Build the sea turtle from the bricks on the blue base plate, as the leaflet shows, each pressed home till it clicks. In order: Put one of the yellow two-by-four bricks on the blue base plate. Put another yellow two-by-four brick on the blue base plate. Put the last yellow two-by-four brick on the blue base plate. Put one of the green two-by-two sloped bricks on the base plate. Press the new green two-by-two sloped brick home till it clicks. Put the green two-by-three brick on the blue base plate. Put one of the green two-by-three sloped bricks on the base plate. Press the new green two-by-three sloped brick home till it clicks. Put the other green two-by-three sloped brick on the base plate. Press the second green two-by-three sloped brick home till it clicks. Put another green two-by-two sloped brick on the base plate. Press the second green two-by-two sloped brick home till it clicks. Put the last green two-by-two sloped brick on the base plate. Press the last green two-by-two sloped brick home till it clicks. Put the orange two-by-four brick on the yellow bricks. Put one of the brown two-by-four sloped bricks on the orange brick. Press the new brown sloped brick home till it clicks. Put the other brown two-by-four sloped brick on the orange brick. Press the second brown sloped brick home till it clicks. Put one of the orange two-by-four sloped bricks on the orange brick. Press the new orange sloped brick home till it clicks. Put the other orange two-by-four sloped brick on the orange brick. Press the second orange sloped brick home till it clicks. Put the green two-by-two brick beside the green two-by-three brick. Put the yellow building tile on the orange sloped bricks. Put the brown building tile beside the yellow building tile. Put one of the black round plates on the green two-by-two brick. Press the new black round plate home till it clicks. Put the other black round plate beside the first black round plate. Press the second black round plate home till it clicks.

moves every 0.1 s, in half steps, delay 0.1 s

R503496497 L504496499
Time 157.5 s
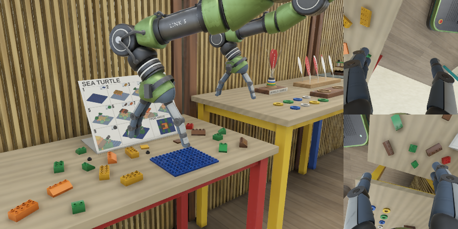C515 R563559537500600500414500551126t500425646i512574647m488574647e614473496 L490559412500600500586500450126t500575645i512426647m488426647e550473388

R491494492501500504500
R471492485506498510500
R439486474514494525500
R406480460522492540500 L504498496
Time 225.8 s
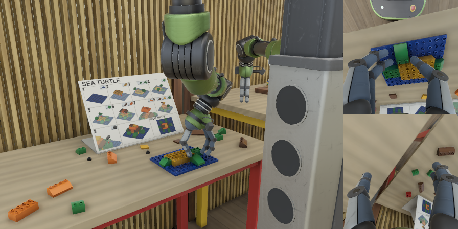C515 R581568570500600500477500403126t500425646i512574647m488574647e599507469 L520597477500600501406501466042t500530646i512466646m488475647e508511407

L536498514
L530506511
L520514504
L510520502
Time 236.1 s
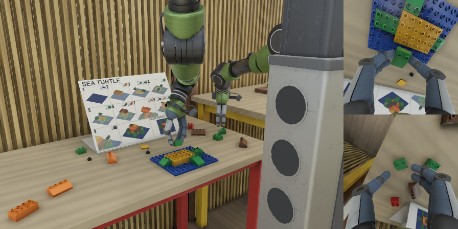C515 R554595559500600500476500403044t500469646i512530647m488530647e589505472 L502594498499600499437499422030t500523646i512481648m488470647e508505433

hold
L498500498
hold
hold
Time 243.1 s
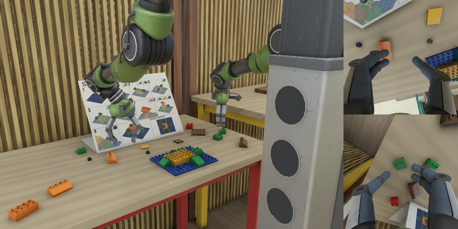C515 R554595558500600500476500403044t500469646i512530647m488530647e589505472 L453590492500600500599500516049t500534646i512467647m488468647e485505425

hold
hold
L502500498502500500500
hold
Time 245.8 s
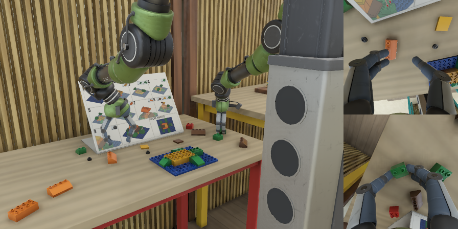C515 R554604559500600500476500403031t500476646i512519648m488530647e586502478 L450590492500600500596500526049t500534646i512467647m488468647e484506423

Rt500512496i500482492
hold
hold
R502496498
R500490498500502500500
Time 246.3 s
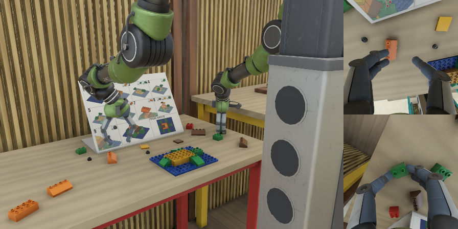C515 R554604559500600500476500403030t500477645i512519647m488530647e586502478 L450590492500600500596500526049t500534646i512467647m488468647e484506423

R499472494500508500500
R495454487500518500500
R483442464500542500500
R472440441500568500500
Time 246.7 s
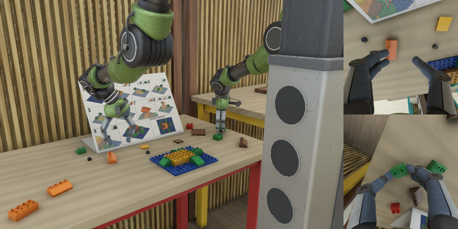C515 R554600558500600500470500405030t500477645i512519647m488530647e587503475 L450590492500600500596500526049t500534646i512467647m488468647e484506423

R462454420500590500500 L500498498
R456468412500602498500
R454484410500608498500
R454492412498610498500
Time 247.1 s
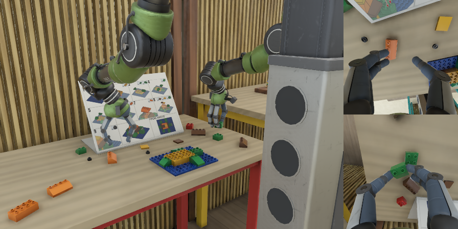C515 R548593546500600500429500430030t500477645i512519647m488530647e585505469 L450590491500600500596500526049t500534646i512467647m488468647e484506423

R455498414498612500500
R457498417498612500500
R458498419500612500500
R458498421500612502500
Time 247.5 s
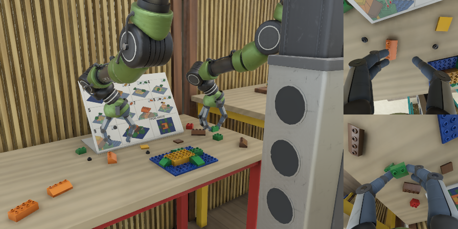C515 R540592532500600501401500485030t500477645i512519647m488530647e579503471 L450590492500600500596500526049t500534646i512467647m488468647e484506423

R457500425499612504500
R454500429499612506500
R453502432501612506500
R455502433501612506500
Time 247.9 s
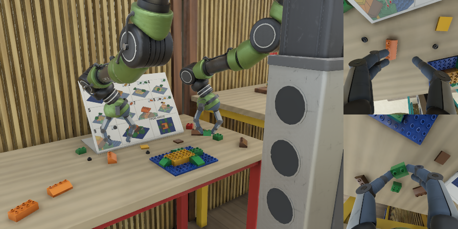C515 R532592520498600502411497546030t500477645i512519647m488530647e575501472 L450590492500600500596500526049t500534646i512467647m488468647e484506423

R463498426497612503500
R469496417494612501500
R470494414492614500500
R470494412492614500500
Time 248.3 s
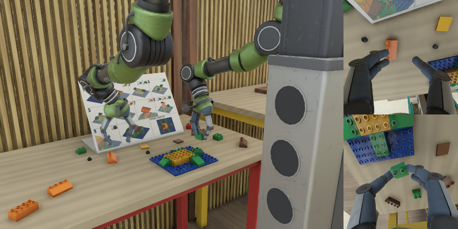C515 R526592508499600503455497589030t500477645i512519647m488530647e577503468 L450590492500600500596500526049t500534646i512467647m488468647e484506423

R468496413494614501500
R464496412496614501500
R460498411496612501500
R458498411498612502500
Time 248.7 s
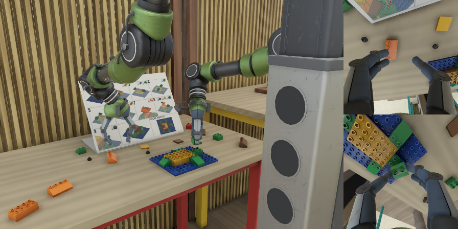C515 R520592494501600501517499599030t500477645i512519647m488530647e585507459 L450590492500600500596500526049t500534646i512467647m488468647e484506423

R454498410498612502500
R453500408499610504500
R453502408499604504500
R456506412501594504500
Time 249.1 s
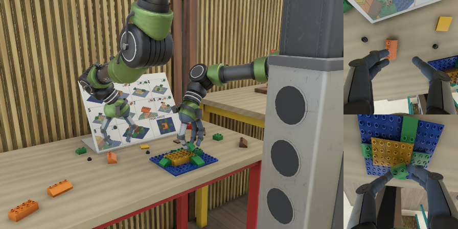C515 R513592480501600500571499571030t500477645i512519647m488530647e594510449 L450590491500600500596500526049t500534646i512467647m488468647e484506423

R464512429499572504500
R473516447501550504500
R484514470499528504500
hold
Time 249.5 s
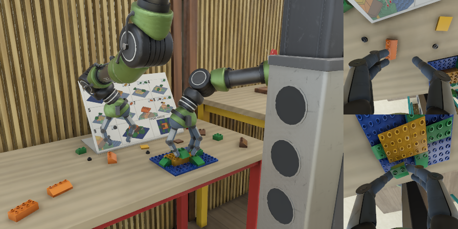C515 R507594469500600500593500538030t500477645i512519647m488530647e599511444 L450590491500600500596500526049t500534646i512467647m488468647e484506423

hold
hold
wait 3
R504498499
hold
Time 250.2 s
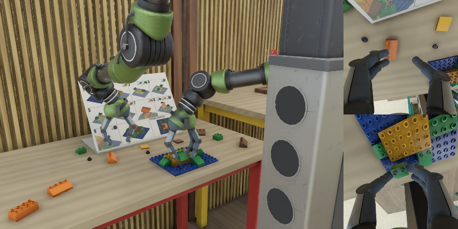C515 R507594468500600500594501534030t500477645i512519647m488530647e600511444 L450590492500600500596500526049t500534646i512467647m488468647e484506423

hold
hold
R500500500503504497500
R498502500505508495500
R498508500505510495500
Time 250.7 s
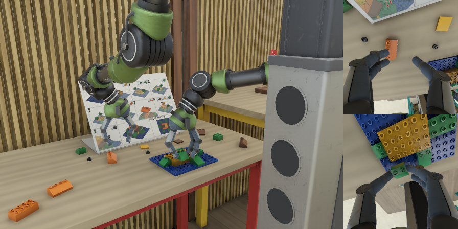C515 R507594468500600500594500534030t500477645i512519647m488530647e600511444 L450590492500600500596500526049t500534646i512467647m488468647e484506423

R498516502
R498524502
R497530503
R497530503
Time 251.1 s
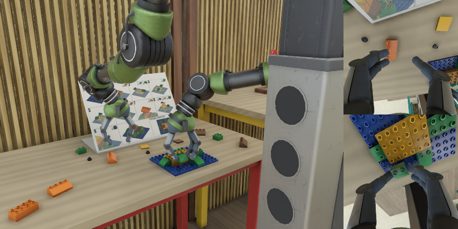C515 R506597468502600502595497530030t500477645i512519647m488530647e598511444 L450590491500600500596500526049t500534646i512467647m488468647e484506423

R500526502
R502518500
R502510500
R502506500
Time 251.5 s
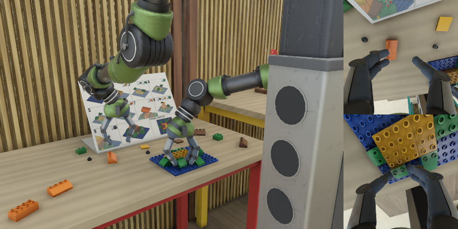C515 R506601469502600502595497530030t500477645i512519647m488530647e596511445 L450590492500600500596500526049t500534646i512467647m488468647e484506423

R500502500500500500500
hold
Rt500501500i500496499
R502500498i500494498
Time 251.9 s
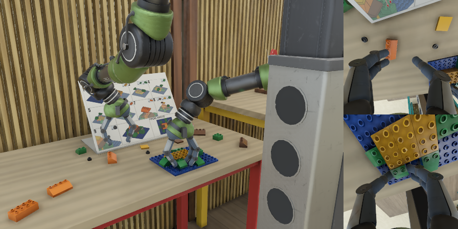C515 R506602469502600502595497530030t500477645i512519647m488530647e596511445 L450590491500600500596500526049t500534646i512467647m488468647e484506423

Rt500502501i500491497
Rt500504500i500488496
Rt500506500i500486495
R502498498t500507499i500484495
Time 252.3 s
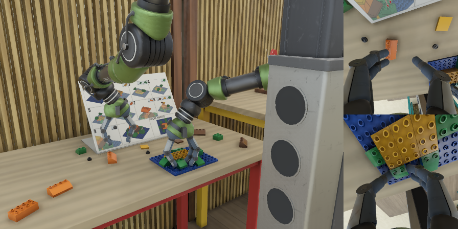C515 R506602469502600502595497530031t500476646i512519647m488530647e596511445 L450590492500600500596500526049t500534646i512467647m488468647e484506423

R502496498502500500500
R502496498504500501500
R502496500505500503500
R502498500
